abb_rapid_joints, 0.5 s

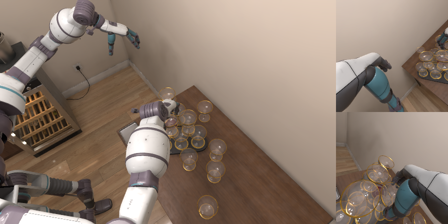R joints 110 32 -95 102 -110 52 -149, 727 65 223, 1 0 -100, 69 72 0, 79, tips 21 8 153, 30 107 155, 6 107 155. L joints 62 71 -13 118 69 -91 31, 620 445 406, 0 0 -100, -100 0 0, 119, tips 21 13 152, 30 -130 154, 6 -130 154. Torso joints 496. Camera 644 -530 1123, 8 58 -81, 95 -29 -11
T_ROB_R: MoveAbsJ [110.3,32.0,-94.9,102.2,-110.2,52.0,-149.1], vmax, fine, tool0;
T_ROB_R: g_MoveTo 78.6;
T_ROB_R: Set_thumb [21.3,8.2,153.1];
T_ROB_R: Set_index [30.0,107.4,154.6];
T_ROB_R: Set_middle [5.5,106.8,154.5];
T_ROB_L: MoveAbsJ [61.5,71.4,-12.9,118.1,69.5,-91.1,30.6], vmax, fine, tool0;
T_ROB_L: g_MoveTo 119.0;
T_ROB_L: Set_thumb [21.4,13.5,151.9];
T_ROB_L: Set_index [29.9,-129.6,153.6];
T_ROB_L: Set_middle [5.8,-130.1,154.5];
Set_torso [495.7];

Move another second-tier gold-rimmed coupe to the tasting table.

T_ROB_R: MoveAbsJ [113.2,36.0,-93.3,106.9,-109.6,55.7,-145.1], vmax, fine, tool0;
T_ROB_R: g_MoveTo 63.6;
T_ROB_R: Set_thumb [22.1,20.2,153.1];
T_ROB_R: Set_index [29.7,98.2,154.5];
T_ROB_R: Set_middle [5.6,101.8,154.4];
T_ROB_L: MoveAbsJ [61.6,71.4,-12.9,118.3,69.4,-91.2,30.8], vmax, fine, tool0;
